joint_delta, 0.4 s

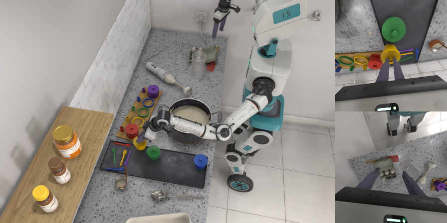R joints 147 45 -111 105 129 -100 75, 372 -215 1194, 7 -2 -100, 32 95 0, 85. L joints 64 58 -31 60 62 -82 -7, 618 583 1019, 52 4 -85, -6 100 0, 15. Torso joints 365. Base. Camera 211 1375 2320, 19 -60 -77, -96 -29 -1

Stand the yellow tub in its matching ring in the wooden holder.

R500500500500500500500500 L569448441608398408778485 B500500500
